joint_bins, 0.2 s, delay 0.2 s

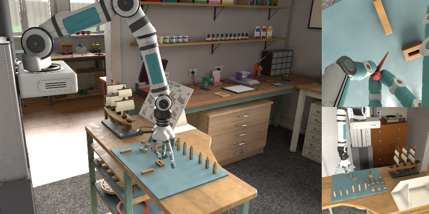R joints 23 59 105 -1 15 -40, 491 -187 99, 0 -1 -100, 95 30 0, 7, tips 0 -12 146, 97 -31 142, 7 9 146, -7 9 146, -95 -31 142. Torso joints 938. Base. Camera -27 -1207 703, 42 85 -31, 90 -44 2

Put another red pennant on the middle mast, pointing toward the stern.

106 111 143 128 130 150 10 128 128 128 128 128 128 128 128 128 128 128 128 128 128 128 128 128 128 128
